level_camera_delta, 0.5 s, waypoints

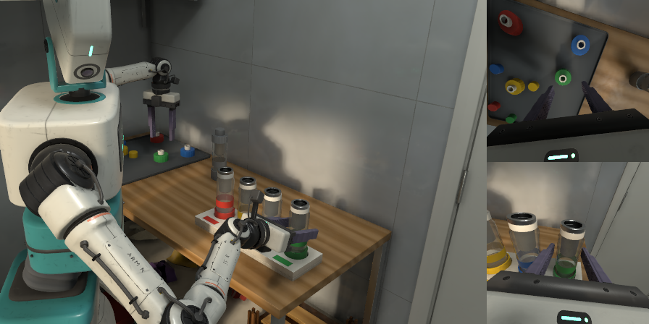R 167 600 1023, 67 31 68, 71 0 -70, 68. L -284 587 1652, 0 100 -1, 93 0 -35, 70. Camera 1547, 1 38 92, 100 -4 0

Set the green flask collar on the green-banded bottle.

R500500500 L490530514501498500500
